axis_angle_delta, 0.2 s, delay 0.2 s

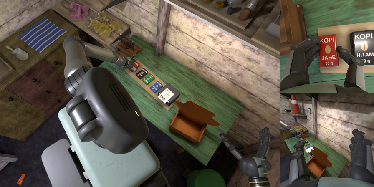R 477 -241 536, 53 85 -7, 84 -51 19, 126, tips 0 -75 145, 23 74 147, 0 74 147, -23 74 147. L 471 562 34, 52 14 -84, 2 -99 -15, 46, tips 0 35 145, 23 -27 146, 0 -28 147, -23 -28 147. Base. Camera 83 -133 1212, 22 35 -91, 83 -56 -1

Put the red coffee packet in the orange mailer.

right position: 0.0 0.0 0.0
left position: 0.0 0.0 1.6; gripper: 4.0; thumb: 0.0 -0.3 0.0; index: 0.0 0.3 0.0; middle: 0.0 0.3 0.0; ring: 0.0 0.3 0.0
base: 0.0 0.0 0.0
